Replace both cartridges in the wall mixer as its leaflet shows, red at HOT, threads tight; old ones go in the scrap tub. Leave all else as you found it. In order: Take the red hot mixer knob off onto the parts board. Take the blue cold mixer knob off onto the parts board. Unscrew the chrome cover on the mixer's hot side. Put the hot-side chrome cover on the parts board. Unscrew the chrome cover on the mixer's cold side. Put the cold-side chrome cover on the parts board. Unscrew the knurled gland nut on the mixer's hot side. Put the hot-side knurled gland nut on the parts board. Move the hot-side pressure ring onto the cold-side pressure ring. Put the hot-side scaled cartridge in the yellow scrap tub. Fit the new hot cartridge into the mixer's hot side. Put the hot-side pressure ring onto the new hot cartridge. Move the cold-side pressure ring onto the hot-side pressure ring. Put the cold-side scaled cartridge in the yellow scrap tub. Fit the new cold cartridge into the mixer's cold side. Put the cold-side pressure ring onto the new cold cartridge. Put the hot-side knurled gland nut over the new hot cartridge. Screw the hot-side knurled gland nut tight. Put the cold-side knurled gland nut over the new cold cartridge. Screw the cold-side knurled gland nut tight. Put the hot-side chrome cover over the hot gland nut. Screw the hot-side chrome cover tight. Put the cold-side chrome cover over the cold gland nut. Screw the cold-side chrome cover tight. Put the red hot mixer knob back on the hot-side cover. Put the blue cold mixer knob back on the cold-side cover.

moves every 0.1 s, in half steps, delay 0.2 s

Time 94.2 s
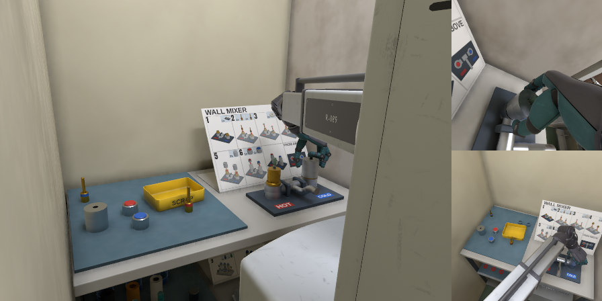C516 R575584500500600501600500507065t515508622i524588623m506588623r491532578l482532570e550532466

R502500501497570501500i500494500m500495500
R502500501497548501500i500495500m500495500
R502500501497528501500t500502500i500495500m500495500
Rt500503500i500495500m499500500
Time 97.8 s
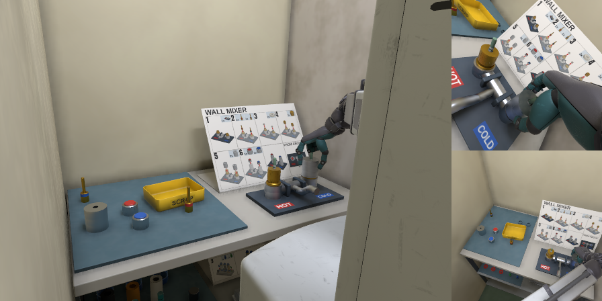C516 R575584499500600500426500567052t515514622i524580623m506582623r492528565l483531556e592531459

R497500501500578500500t500493500m500506500r499501506l499500509
R497500501498594499500l500499508
R496500502499602497500r500501503l499501507
R498500503501604498500r500501503
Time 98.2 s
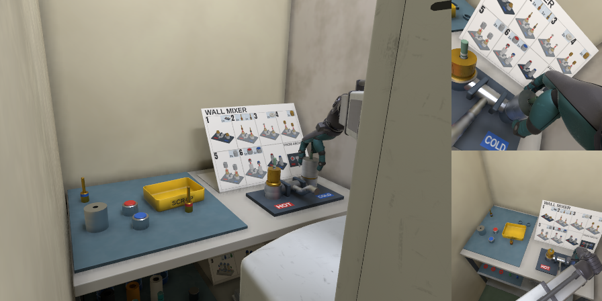C516 R575584499499600499470501595068t515506622i524589623m506589623r492529571l482531564e582531450

R498500503501606498500r500501503l500502504
R498500503501606498500r499501503
R500500504502606497500r499501503l500501502
R500500504499606497500
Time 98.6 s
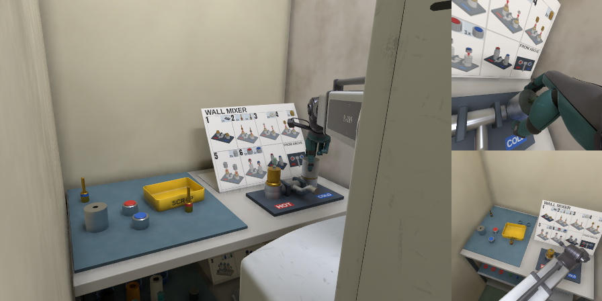C516 R575584499499600499544501590068t515506622i524589623m506589623r492531576l482532568e565531448

R500500504499606497500
R501500503499606497500r500500501l501500501
R502500504497606498500t500504500i500495500m500497500l501500502
R502500504497606498500t500507500i500492500m500493500
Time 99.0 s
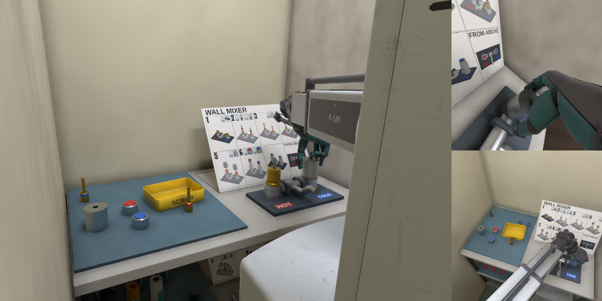C516 R575584499499600501590501544068t515506622i524589623m506589623r491531577l481533569e554531457

R501500503497600498500t500511500i500489500m500490500
R500500500498590499500t500510500i500493500m500489500
R502500501497570501500i500494500m500495500
R500500500497548501500t500499500i500499500m500499500
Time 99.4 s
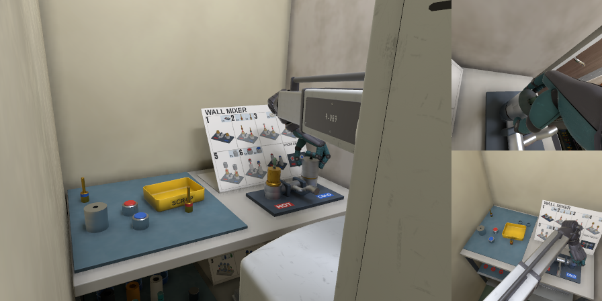C516 R575584500500600501594500465051t515515622i524580623m506581623r491531579l482533571e549532480

R499500502497526501500t501500499i499497500m500497499r500500498l501500499
R499500502498508499500t501506499i499494500m500493499r500499496l501499496
R499500502498492499500t501511498i499492500m500491498l502499496
R497500501500480500500r500499496l502499496
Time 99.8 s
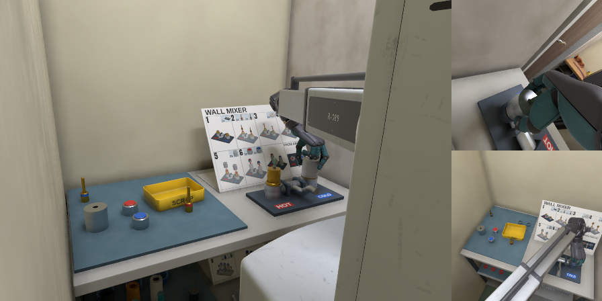C516 R575584500500600500583500445050t515515622i524579623m506580623r491531578l482532569e551532487

R497500501500464500500t501513498i499489499m500489498r500499496l502499496
R497500501500442500500t500513498r500499496l501499496
R496500502500422500500r500499496l501499496
R496500502500404500500r500499496l501499496
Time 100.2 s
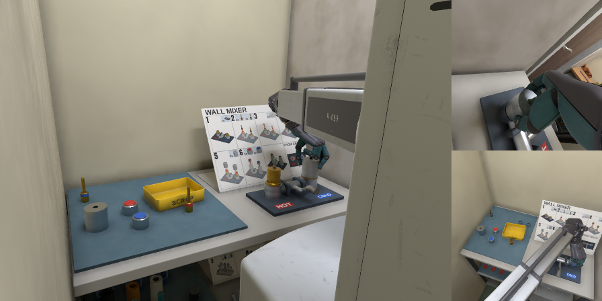C516 R575584499500600500592500461048t516515622i524578623m506579623r491530574l484531564e550532483

R494500501500396500500r500499496
R496500500500394500500r500499496l500500498
R496500500503392499500r500499496
R496500500503392499500
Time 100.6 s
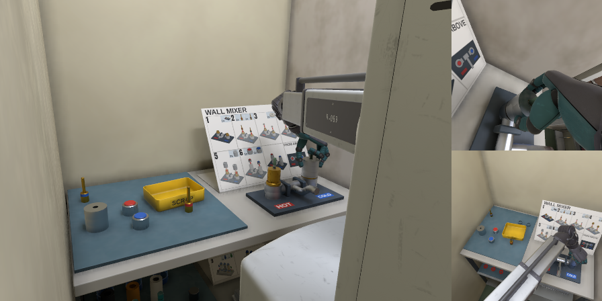C516 R575584500500600499593501537048t515515622i524577623m506579623r492529570l484530559e552531462

R495500497502394501500i499491499r500500496l500501499
R497500498502394501500
R499500497502394501500
R499500497502394501500r500500497
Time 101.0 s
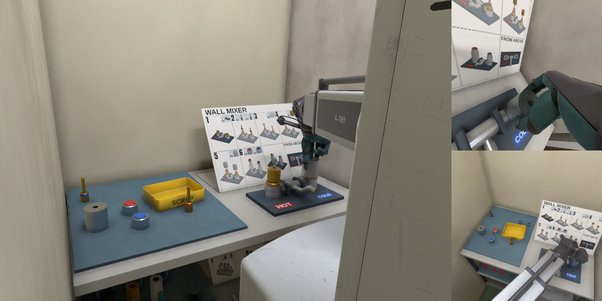C516 R575584499500600499550501587048t514515622i524577623m506579623r492528567l483530558e561531451

R501500498502394501500
R501500498502394501500
R501498498502400501500
R502496501501410503500
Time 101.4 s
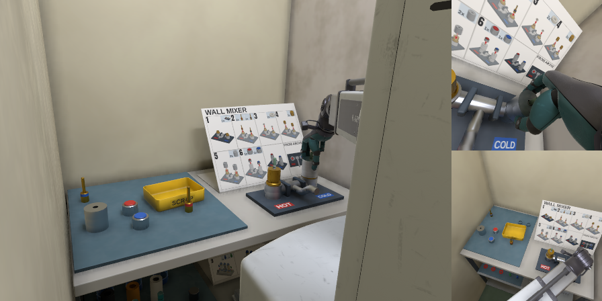C516 R574584499501600499467501594048t514515622i524577623m506578623r492528565l483531557e582531450

R502494501501428503500
R502492501501450503500
R500494500499472502500
hold
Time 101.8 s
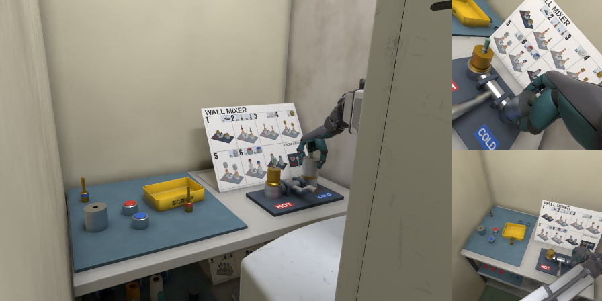C516 R575583499500600500426500568048t515514622i524576623m506578623r492528565l483531557e590531458

hold
R499482502
R499464502
R500450500
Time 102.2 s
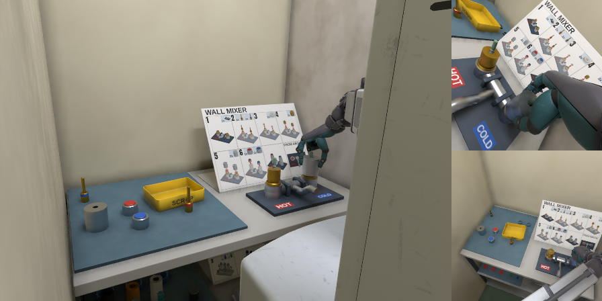C516 R575582499500600500421500561048t515514622i524576623m506578623r492528565l483531557e592530461

R500446500
R499442502
R499442502
R497440501
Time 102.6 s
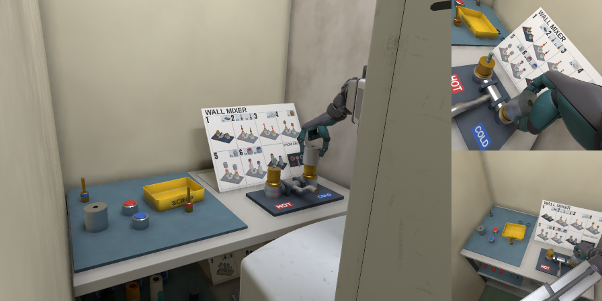C516 R575570499500600500421500562048t515514622i524576623m506578623r492528565l483531557e592520461

R491438499
R474444493
R452454482500502500500
R428476467
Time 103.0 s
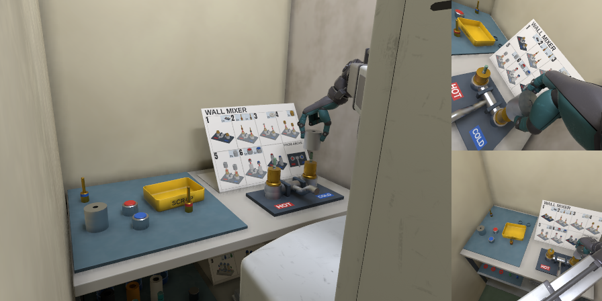C516 R573557498500600500421500562048t515514622i524576623m506578623r492528565l483531557e591509460

R411498457
R402514453
R400520452499502502500
R402522453
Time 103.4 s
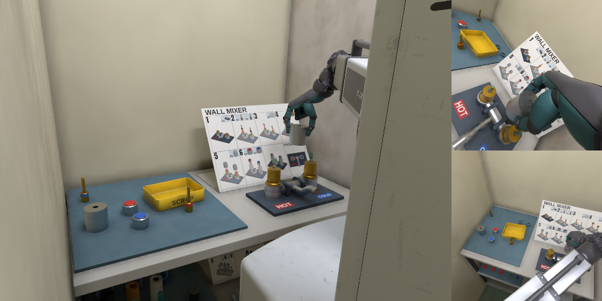C516 R558555491500600500422500562048t515514622i524576623m506578623r492528565l483531557e580507454

R402522453
R402522453500500500500
R402522453500502500500
R400522452
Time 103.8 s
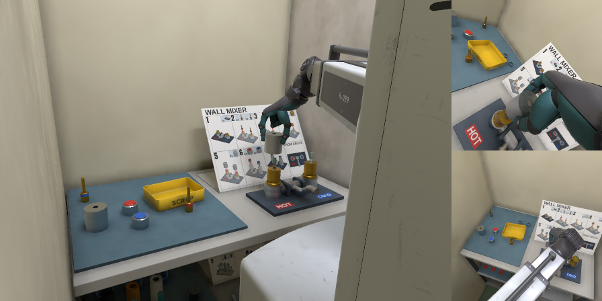C516 R534560480500600500423500563048t515514622i524576623m506578623r492528565l483531557e558512441

R402524453
R402524453
R404522454
R402520453499502502500
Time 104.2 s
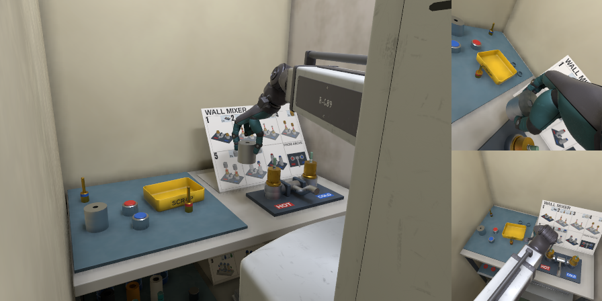C516 R513565470501600500423501564048t515514622i524576623m506578623r492528565l483531557e541516431

R402522453
R402522453
R405522453
R404522450
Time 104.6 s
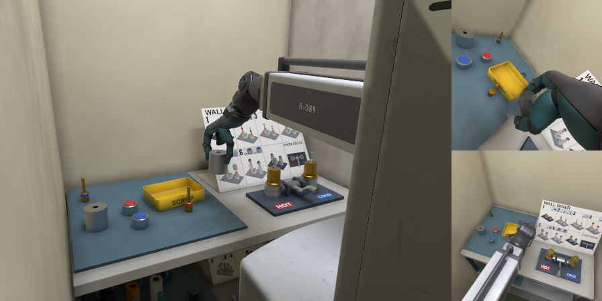C516 R493570460501600500424501565048t515514622i524576623m506578623r492528565l483531557e525519422

R405522448499502502500
R407522445
R411522442
R415522436
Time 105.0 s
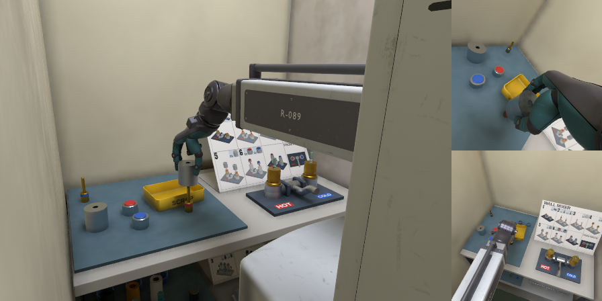C516 R472574449501600500425501566048t515514622i524576623m506578623r492528565l483531557e509523413

R417522432502502501500
R420522427
R424522425
R428522422
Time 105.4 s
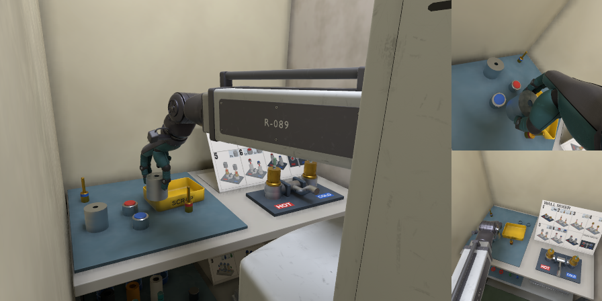C516 R454579434501600501425500566048t515514622i524576623m506578623r492528565l483531557e494527400

R432526423
R442538426497502501500
R454548438
R473552460
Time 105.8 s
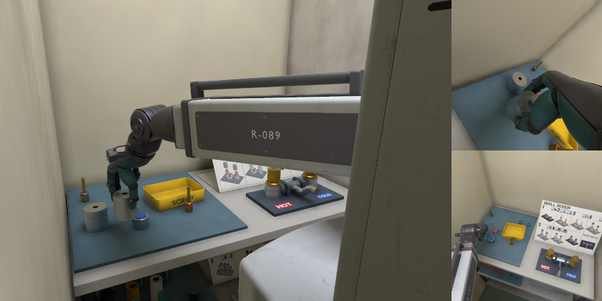C516 R441584420501600501425500567048t515514622i524576623m506578623r492528565l483531557e485530390

R492550483499500502500
R502540497
R502526501
R501512503
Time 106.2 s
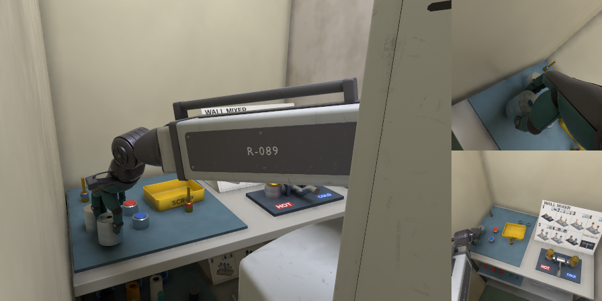C516 R436596412500600500426500567048t515514622i524576623m506578623r492528565l483531557e480540383

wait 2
Rt501511499i500494500m500493499l501500500
R501500503t500504500i500498500m500498500r500500499l501500500
Rt500499500i500501500m500501500r500500501l500500501
Rr500500501l500500501
Rt500499500i500501500m500501500r499500500
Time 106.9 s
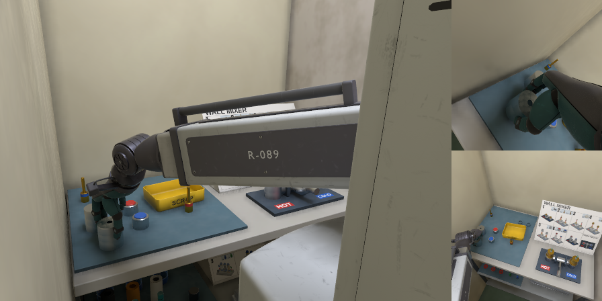C516 R436597412500600500426500567050t515513622i524577623m506579623r492528566l483531557e479541383

R501498503i500501500m500501500r500500499
R502482501t500497500i500503500m500503500
R502462504t500502500i499499500m500498500r500503512l499502514
R503444507500510500500t501508499i499497500m500495499r499503511l499501513
R504440512500520500500t501515498i499493499m500492498r500502505l500501508
R516446524500530500500t500502500i500501500m500500499r500501503l500501504
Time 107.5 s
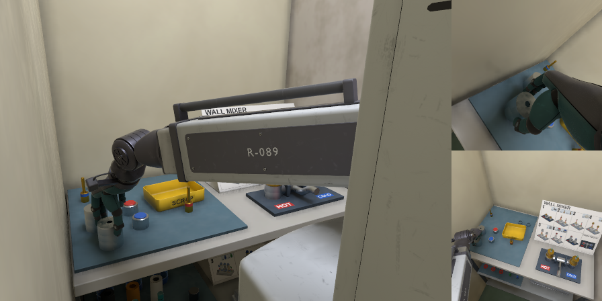C516 R436592413500600500427500568053t515512622i524579623m506580623r492529572l483531563e479536383

R531456538500536500500t500498500m500502500
R542468547500540500500
R546478552500540500500t500498500i500501500
R550486552500540500500
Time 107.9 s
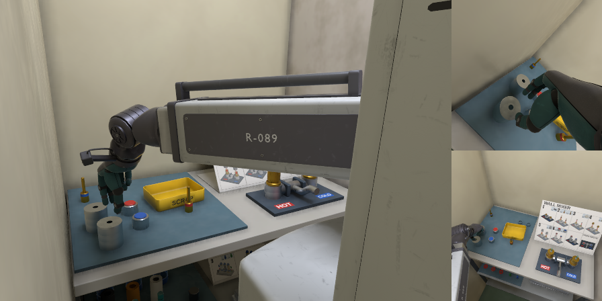C516 R440581418500600500444500583045t515518622i523578623m506578622r492531578l482532569e480528384

R551490550501540498500
R553492547501540498500
R556492546500540500500
R558492543498540499500
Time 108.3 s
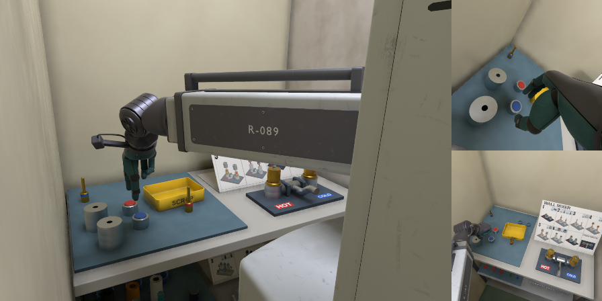C516 R451578428500600500470500595046t515517622i523578623m506578623r492531578l482532570e483526388

R561492542499540497500
R560492540501540498500
R560492540501540498500
R560492540501540498500
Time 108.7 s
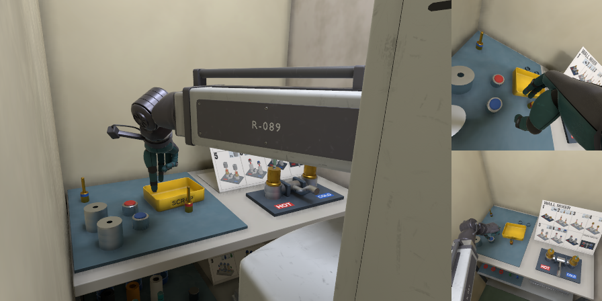C516 R463576436500600500498500600046t515517622i523578623m506578623r492531578l482532570e487524393

R560492540501540498500
R561492538498540499500
R563492539498540499500
R561492538501540498500
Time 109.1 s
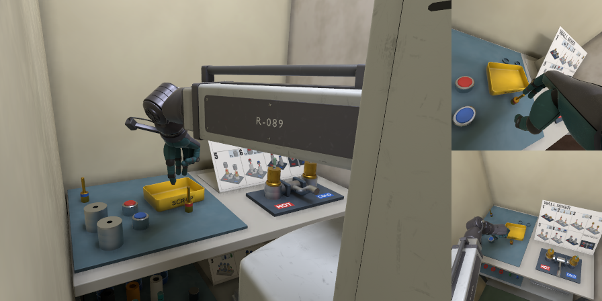C516 R474574443499600500524500597046t515517622i523578623m506578623r492531578l482532570e489523398

R561492538501540498500
R561492538498540499500
R561492538498540499500
R561492538499540497500
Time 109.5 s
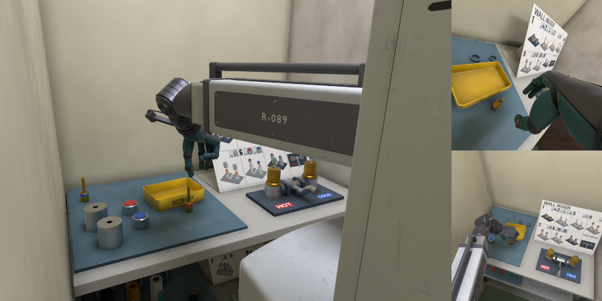C516 R486572450499600500551500586046t515517622i523578623m506578623r492531578l482532570e493521405

R563494539501540498500
R561494538500540500500
R561492538498540499500
R561490538499540497500
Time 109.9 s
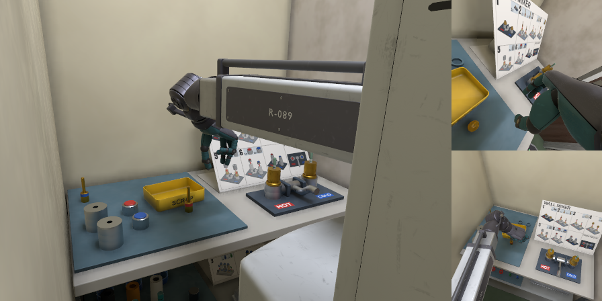C516 R499570457500600500573500568047t515517622i523578623m506578623r492531578l482532570e496520416

R561492538501540498500
R560492537500538500500
R558492539498538499500
R561490538498540499500
